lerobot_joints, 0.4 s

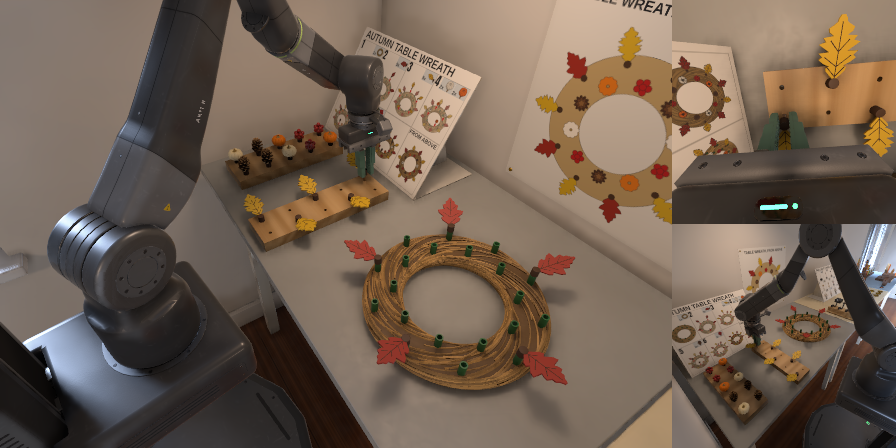R joints -17 50 77 -6 54 119, 625 76 59, -1 -7 -100, -99 15 0, 13. Torso joints 425. Base. Camera 71 -503 618, 46 58 -67, 77 -64 -3
{"j1.pos": -17.3, "j2.pos": 50.1, "j3.pos": 77.2, "j4.pos": -5.7, "j5.pos": 53.9, "j6.pos": 119.5, "grip.pos": 12, "t1.pos": 425.1, "forward.pos": 0.0, "left.pos": 0.0, "turn_left.pos": 0.0}

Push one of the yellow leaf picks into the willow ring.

{"j1.pos": -14.8, "j2.pos": 45.0, "j3.pos": 75.4, "j4.pos": -4.4, "j5.pos": 60.7, "j6.pos": 123.6, "grip.pos": 9, "t1.pos": 425.1, "forward.pos": -0.1, "left.pos": 0.1, "turn_left.pos": 0.0}
